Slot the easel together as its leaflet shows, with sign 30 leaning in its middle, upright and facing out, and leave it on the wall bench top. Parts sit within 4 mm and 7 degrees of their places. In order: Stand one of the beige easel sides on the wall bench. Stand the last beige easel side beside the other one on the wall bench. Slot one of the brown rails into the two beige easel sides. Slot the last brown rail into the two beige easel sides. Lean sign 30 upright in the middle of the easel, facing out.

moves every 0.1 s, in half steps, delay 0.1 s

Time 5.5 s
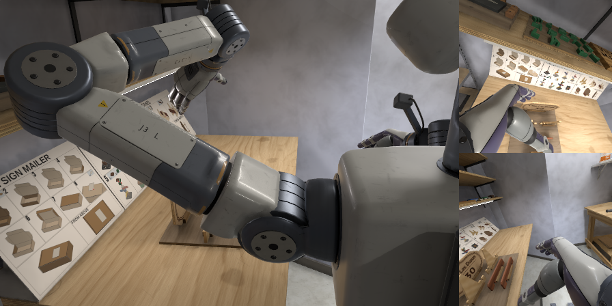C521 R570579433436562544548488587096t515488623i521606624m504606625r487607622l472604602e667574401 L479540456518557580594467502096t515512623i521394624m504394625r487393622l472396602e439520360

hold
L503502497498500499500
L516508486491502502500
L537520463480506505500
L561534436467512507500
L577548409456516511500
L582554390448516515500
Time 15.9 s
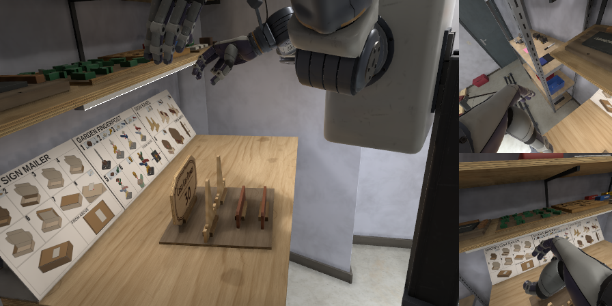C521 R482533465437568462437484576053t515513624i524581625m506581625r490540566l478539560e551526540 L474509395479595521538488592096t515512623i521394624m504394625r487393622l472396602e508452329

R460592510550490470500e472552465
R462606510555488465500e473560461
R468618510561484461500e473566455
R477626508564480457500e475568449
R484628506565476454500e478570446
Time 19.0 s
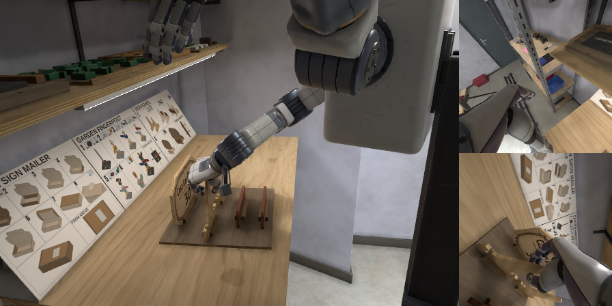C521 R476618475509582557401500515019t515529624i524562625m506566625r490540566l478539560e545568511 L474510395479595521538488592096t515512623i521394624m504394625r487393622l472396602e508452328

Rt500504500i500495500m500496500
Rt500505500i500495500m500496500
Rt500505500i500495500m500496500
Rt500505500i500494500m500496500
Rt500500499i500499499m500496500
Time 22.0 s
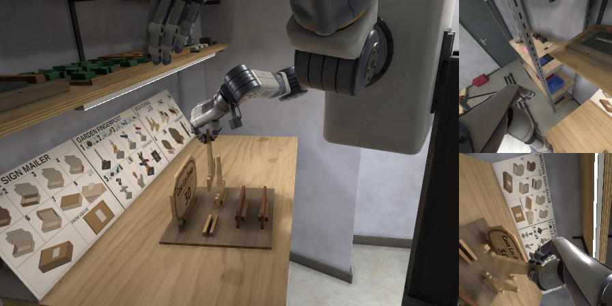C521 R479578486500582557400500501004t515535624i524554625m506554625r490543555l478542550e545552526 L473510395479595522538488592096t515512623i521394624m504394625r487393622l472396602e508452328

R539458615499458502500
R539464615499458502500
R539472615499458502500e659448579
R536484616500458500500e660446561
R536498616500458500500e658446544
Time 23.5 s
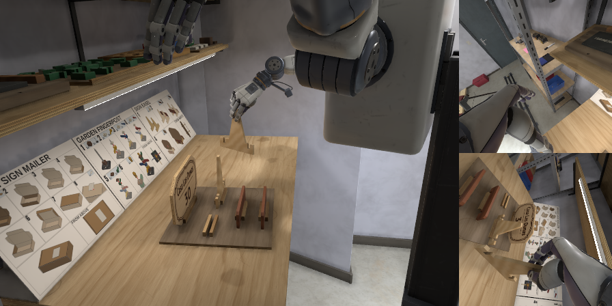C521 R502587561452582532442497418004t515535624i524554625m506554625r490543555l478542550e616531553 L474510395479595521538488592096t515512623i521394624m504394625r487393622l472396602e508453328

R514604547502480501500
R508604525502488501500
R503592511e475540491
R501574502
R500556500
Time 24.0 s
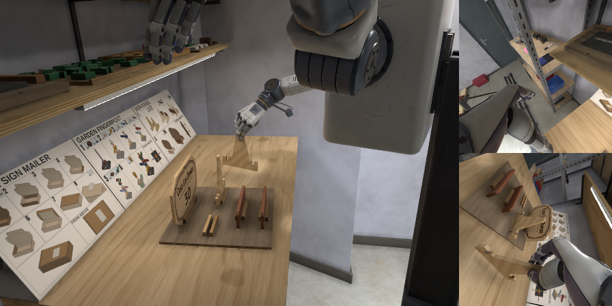C521 R505608569447581525453497412004t515535624i524554625m506554625r490543555l478542550e610543551 L474510395479595521538488592096t515512623i521394624m504394625r487393622l472396602e508453328

R501540498
R500522500t500510497
R500512500
hold
hold
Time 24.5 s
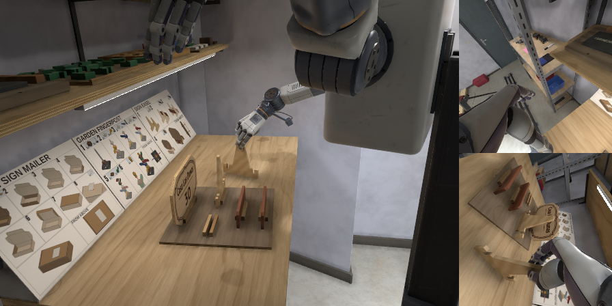C521 R505617569448581526453497412004t515535624i524554625m506554625r490543555l478542550e608547550 L474510395479595521538488592096t515512623i521394624m504394625r487393622l472396602e508453328

hold
R501502498501502498500
R501504498502502494500
R501508498502502494500
R501510498499502496500
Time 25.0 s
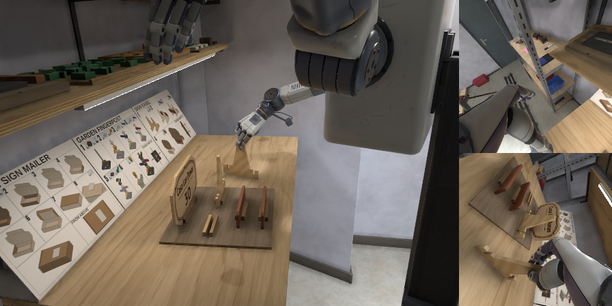C521 R505618569449582527452499412004t515535624i524554625m506554625r490543555l478542550e608547550 L474510395479595521538488592096t515512623i521394624m504394625r487393622l472396602e508453328

R502510499
R502508499501500498500
R500506500
hold
hold
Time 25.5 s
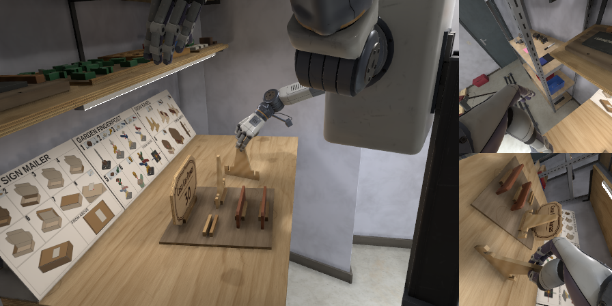C521 R505619569451583527451500413004t515535624i524554625m506554625r490543555l478542550e607547550 L474510395479595521538488592096t515512623i521394624m504394625r487393622l472396602e508453329

hold
Ri498494497m500496498
hold
hold
R500500500
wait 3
Rt501506499i499496499m500497499
Rt500501500i500499500m500499500
Rt500498500i500502500m500502500
Rt500497500i500504500m500504500
Rt500493500i500509500m500511500r500499501l500499501
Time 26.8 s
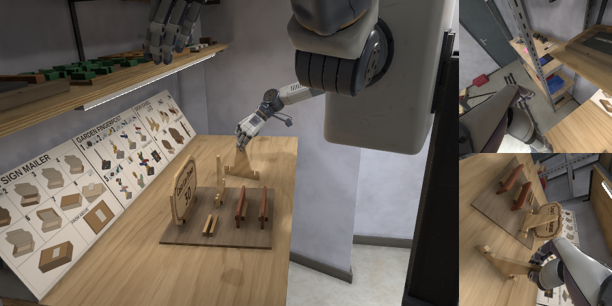C521 R505619569451583527451500413007t514533624i523555625m507555625r490543555l478542550e607547550 L474510395479595521538488592096t515512623i521394624m504394625r487393622l472396602e508453328

Ri500509500r500499502l501497503
Rt501498500r500498506l501499504
R500500500r500499504l501499506
Rr500499506
Rr500499505l501499504
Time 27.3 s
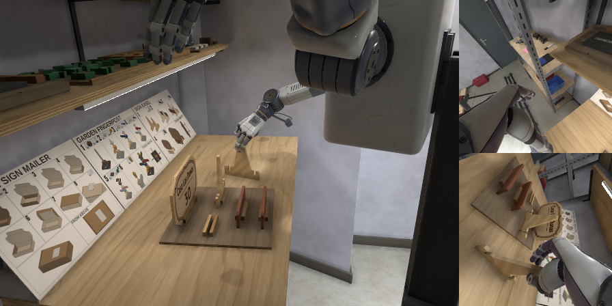C521 R505619569451583527451500413022t515528624i523565625m507566625r490541560l478540555e607547550 L474510395479595521538488592096t515512623i521394624m504394625r487393622l472396602e508453328

Rr500499503
Rr500500502
Rl500500501
Rt500496500i500504500m500504500
R502490499t500491500i500509500m500508500
R507476496
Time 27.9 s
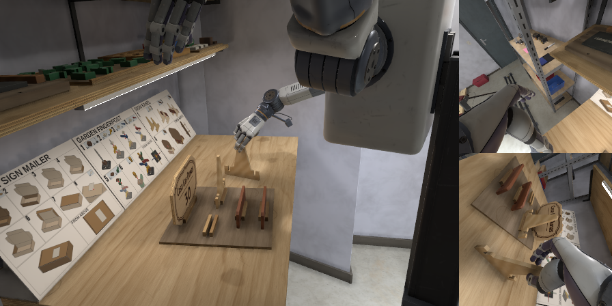C521 R505619569451583527451500413026t515526624i523567625m507568625r490541566l479539560e607547550 L474510395479595521538488592096t515512623i521394624m504394625r487393622l472396602e508453328

R513448491500502500500
R515424483500504500500
R505422468500516500500
R493436450499528502500
R481460441499536502500
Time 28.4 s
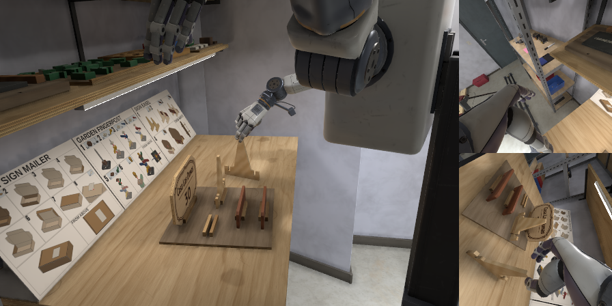C521 R507606565453583530446500416039t515519624i523574625m507574625r490541566l479539560e614540551 L474509395479595521538488592096t515512623i521394624m504394625r487393622l472396602e508453329

R474476443501536502500
R471486446501534502500e485476508
R473488449499532502500
R475488449499530504500
R473490447499532502500e484544491
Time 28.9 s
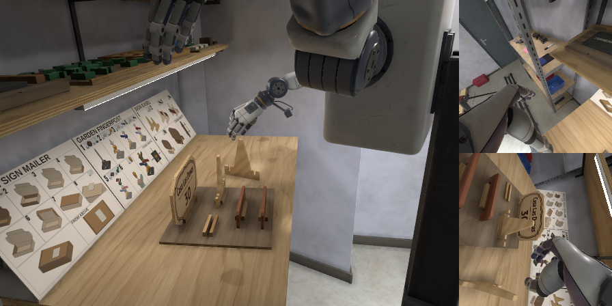C521 R501601552462582543425500434039t515519624i523574625m507574625r490541566l479539560e614534553 L473510395479595521538488592096t515512623i521394624m504394625r487393622l472396602e508453329

R470490442501538502500e477566485
R467488441501542502500
R465488440501544502500
R465490440500544500500
R465494438500544500500
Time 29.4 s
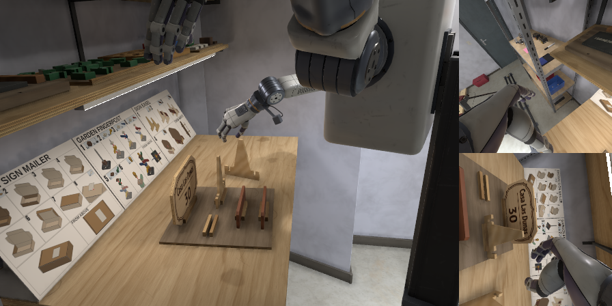C521 R495598541474581552410499456039t515519624i523574625m507574625r490541566l479539560e607547550 L474509395479595521538488592096t515512623i521394624m504394625r487393622l472396602e508453329

R465496438500544500500
R465498438500542500500
R466498437501542498500
R466498437499542498500
R468502443499540498500
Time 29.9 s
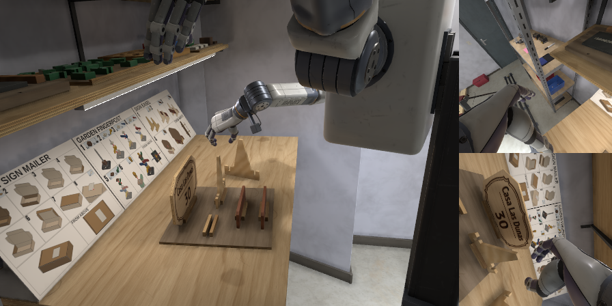C521 R487597525495582557400499493039t515519624i523574625m507574625r490541566l479539560e588561542 L474509395479595521538488592096t515512623i521394624m504394625r487393622l472396602e508453329

R470508450499536498500
R480518467501526498500e444520462
R491528487
R499528504
R502520507500500500500
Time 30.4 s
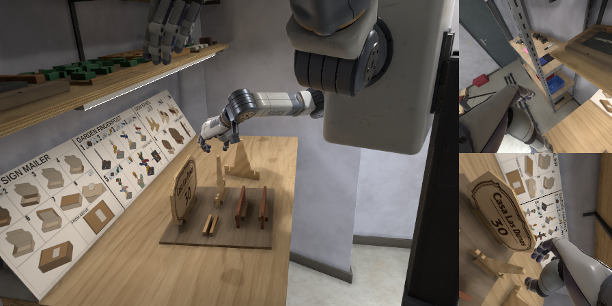C521 R483601517508582556401500515039t515519624i523574625m507574625r490541566l479539560e572568532 L473510395479595521538488592096t515512623i521394624m504394625r487393622l472396602e508452329

R501510504
hold
hold
hold
hold
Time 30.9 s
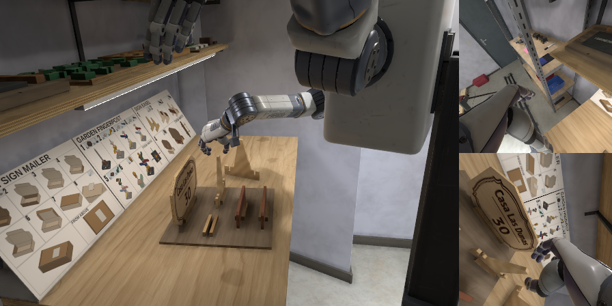C521 R483603518508582556401500515039t515519624i523574625m507574625r490541566l479539560e573569532 L474510395479595521538488592096t515512623i521394624m504394625r487393622l472396602e508452329

R501514504t500505500i500496500m500495500
R502530509
R502552515t500505500i500496500m500495500
R501562519t500504500i500496500m500495500
R501556519t500504500m500495500
